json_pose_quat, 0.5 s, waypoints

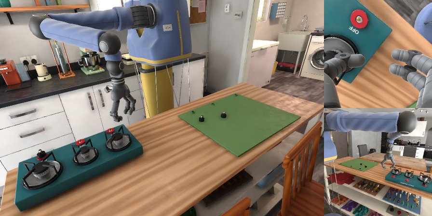R 498 -592 131, 0 -1 -100, -54 84 -1, 45, tips 0 -35 159, 15 33 160, -15 33 160. Base. Camera 1282 -838 584, -76 46 -47, 55 83 -7
{"arm": {"position": [0.498, -0.592, 0.131], "rotation": [0.003, 0.284, -0.959, 0.004], "gripper": 0.045, "thumb": [0.000, -0.035, 0.159], "index": [0.015, 0.033, 0.160], "middle": [-0.015, 0.033, 0.160]}, "base": [0.000, 0.000, 0.000]}

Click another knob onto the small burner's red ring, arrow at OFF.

{"arm": {"position": [0.543, -0.404, 0.130], "rotation": [0.005, 0.452, -0.892, 0.000], "middle": [-0.015, 0.034, 0.161]}}
